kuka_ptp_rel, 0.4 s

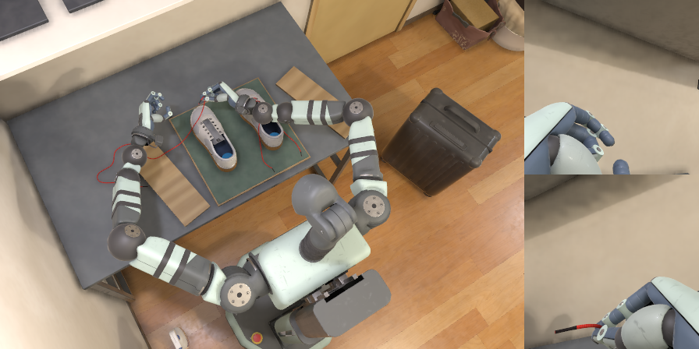R joints 95 34 66 93 -15 25 -14, 657 -3 982, 34 90 -26, 93 -29 22, 0, tips 12 35 105, 15 42 105, 5 37 56, -8 35 50. L joints 116 40 37 84 -34 -4 -6, 659 116 1044, 19 -93 -32, -92 -6 -38, 10, tips 14 -23 90, 14 -55 91, 5 -36 62, -8 -34 55. Torso joints 639. Base. Camera -30 280 2260, 27 -23 -94, -51 -86 6

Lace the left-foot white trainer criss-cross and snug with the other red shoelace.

R: PTP_REL {A1 5.25, A2 2.86, A3 -5.91, A4 -2.65, A5 5.45, A6 -10.87, A7 -6.88}
L: PTP_REL {A1 -3.31, A2 -3.71, A3 -2.46, A4 -11.40, A5 -5.50, A6 -13.89, A7 -6.80}
L: GRIP(10.0)
